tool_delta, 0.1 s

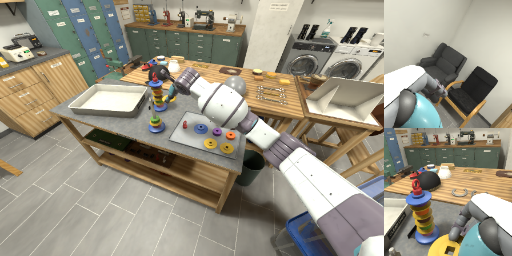R -128 441 685, -55 82 14, 24 0 97, 18, tips 25 31 134, 26 83 135, 9 56 79. L -508 68 320, -52 52 68, 80 0 61, 119, tips 21 14 152, 30 -130 154, 6 -130 154. Base. Head -2 45. Camera 688, 0 70 71, 100 0 0

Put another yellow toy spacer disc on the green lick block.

R531495506506500491485t500504498i501494498m500500501 L500500500500500500500 B500500500
